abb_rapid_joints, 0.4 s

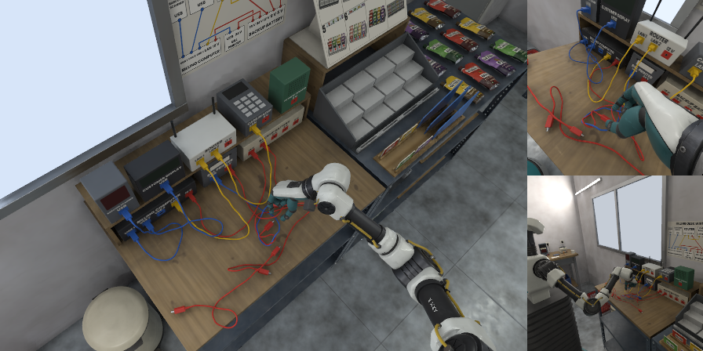R joints 22 42 102 59 -79 15, 525 -357 936, -2 35 -94, 100 6 0, 12, tips 15 28 125, 15 66 126, 6 43 74, -10 40 66, -21 39 59. Torso joints 332. Base. Camera 327 85 1967, 26 -44 -86, -82 -57 5
MoveAbsJ [22.4,42.4,102.1,58.5,-78.9,14.7], vmax, fine, tool0;
g_MoveTo 11.6;
Set_thumb [15.2,28.1,124.7];
Set_index [14.7,66.2,125.8];
Set_middle [6.3,43.2,74.1];
Set_ring [-9.7,40.0,65.7];
Set_little [-20.9,39.4,59.4];
Set_torso [331.9];
Set_base [0.0,0.0,0.0];

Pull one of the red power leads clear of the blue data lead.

MoveAbsJ [23.7,40.1,99.9,56.8,-79.3,12.3], vmax, fine, tool0;
g_MoveTo 0.0;
Set_thumb [16.2,40.2,121.7];
Set_index [16.7,53.2,122.8];
Set_middle [6.3,43.2,72.1];
Set_ring [-9.7,39.9,64.7];
Set_little [-21.0,39.4,58.4];
Set_base [-0.1,0.1,0.0];
